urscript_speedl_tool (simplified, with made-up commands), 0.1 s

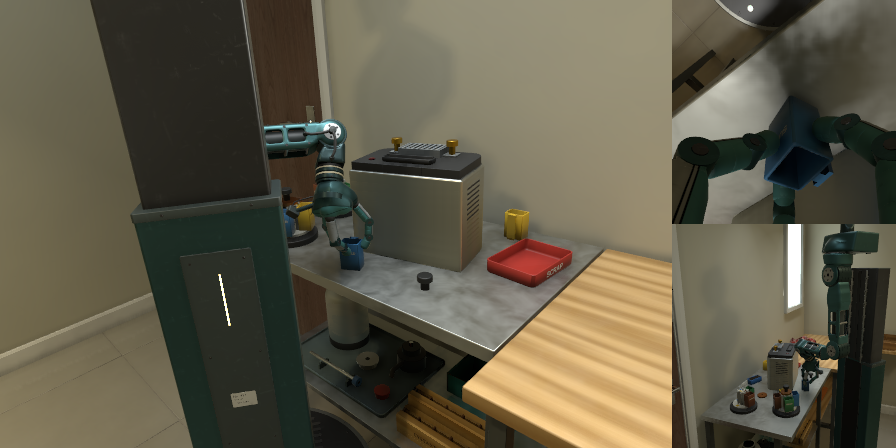R -7 416 923, 21 98 3, 37 -10 92, 36, tips 0 -13 150, 29 17 152, -29 17 152. Base. Camera 470, -3 36 93, 100 9 0

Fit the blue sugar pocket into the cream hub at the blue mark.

speedl(in_tool([0.000, 0.000, 0.000, 0.00, 0.00, 0.00]), a=5)
rq_move(218)
set_thumb([0.000, 0.000, 0.000])
set_index([0.000, 0.000, 0.000])
set_middle([0.000, 0.000, 0.000])
set_base([0.000, 0.000, 0.00])
